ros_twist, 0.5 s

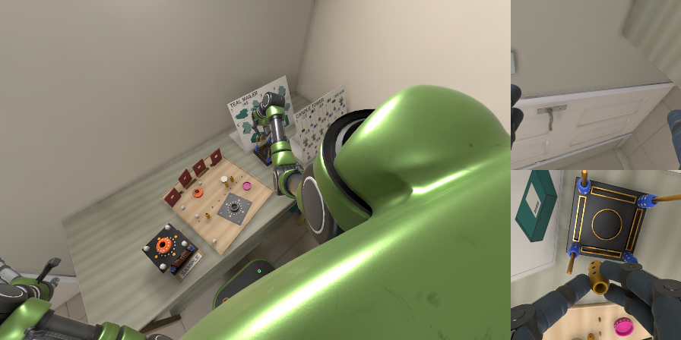R 595 -506 168, -8 -2 -100, -96 -27 8, 8, tips 0 -12 145, 12 12 147, -12 13 146. L 524 426 301, 80 37 -47, -43 -20 -88, 126, tips 0 75 145, 12 -74 147, -12 -74 147. Base. Head -40 57. Camera 88 -45 901, 42 -34 -84, -64 -77 0

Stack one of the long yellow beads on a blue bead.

right_twist: {linear: {x: 0.042, y: -0.145, z: 0.031}, angular: {x: 0.00, y: 0.02, z: 0.00}}
right_gripper: {position: 0.000}
right_thumb: {thumb_x: 0.000, thumb_y: 0.000, thumb_z: 0.000}
right_index: {index_x: 0.000, index_y: -0.002, index_z: -0.001}
right_middle: {middle_x: 0.000, middle_y: -0.004, middle_z: -0.002}
left_twist: {linear: {x: 0.000, y: -0.001, z: 0.001}, angular: {x: 0.00, y: 0.00, z: 0.00}}
left_gripper: {position: 0.126}
left_thumb: {thumb_x: 0.000, thumb_y: 0.000, thumb_z: 0.000}
left_index: {index_x: 0.000, index_y: 0.000, index_z: 0.000}
left_middle: {middle_x: 0.000, middle_y: 0.000, middle_z: 0.000}
cmd_vel: {linear: {x: 0.000, y: 0.000}, angular: {z: 0.000}}
head: {pan: 0.00, tilt: 0.00}
